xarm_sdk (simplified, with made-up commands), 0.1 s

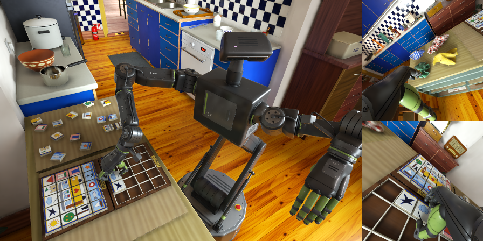R 549 -182 27, -1 -1 -100, 96 -29 -1, 32, tips 15 14 109, 16 80 110, 6 44 68, -10 41 61, -21 40 55. L 327 431 310, 0 0 -100, -100 0 0, 96, tips 15 12 123, 21 -106 124, 4 -106 125, -13 -107 122, -28 -104 102. Base. Camera 797 399 813, -59 -52 -62, -68 73 4
right.set_servo_cartesian([548.6, -182.1, 26.6, -179.7, 0.5, 73.0])
right.set_gripper_position(288)
right.move_thumb(15.1, 14.4, 108.7)
right.move_index(15.8, 79.6, 109.9)
right.move_middle(6.4, 44.1, 68.2)
right.move_ring(-9.6, 41.0, 60.7)
right.move_little(-21.4, 39.7, 54.9)
left.set_servo_cartesian([326.8, 431.2, 310.3, 180.0, -0.1, -89.9])
left.set_gripper_position(850)
left.move_thumb(15.0, 12.0, 123.1)
left.move_index(21.1, -105.6, 124.2)
left.move_middle(4.0, -106.2, 125.3)
left.move_ring(-12.6, -106.9, 121.5)
left.move_little(-28.2, -104.3, 102.2)
base.move(0.0, 0.0, 0.0)

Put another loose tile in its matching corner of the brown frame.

right.set_servo_cartesian([541.3, -195.1, 42.6, -179.7, 0.6, 69.8])
right.move_thumb(15.0, 14.3, 108.7)
right.move_middle(6.4, 43.1, 72.4)
right.move_ring(-9.6, 40.3, 63.2)
right.move_little(-21.4, 39.7, 56.7)
left.set_servo_cartesian([326.9, 431.1, 310.3, 180.0, -0.1, -89.9])
